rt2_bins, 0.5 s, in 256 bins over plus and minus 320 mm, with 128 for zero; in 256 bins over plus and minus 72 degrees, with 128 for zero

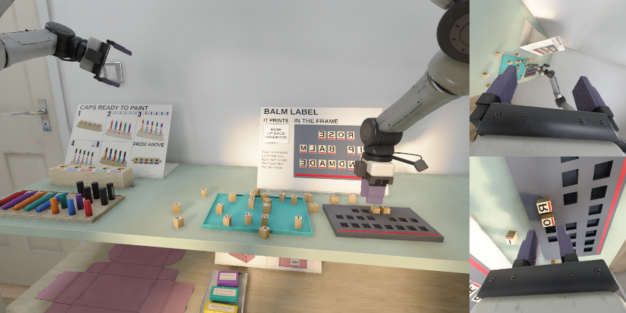R 312 -413 859, 0 0 -100, -96 -29 0, 32. L 224 327 1194, 62 -66 -42, 27 -32 91, 94. Base. Camera -434 -331 1151, 89 38 -27, 39 -92 0

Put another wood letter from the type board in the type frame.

0 129 178 128 128 128 115 169 128 128 128 128 128 128 0 128 128 128
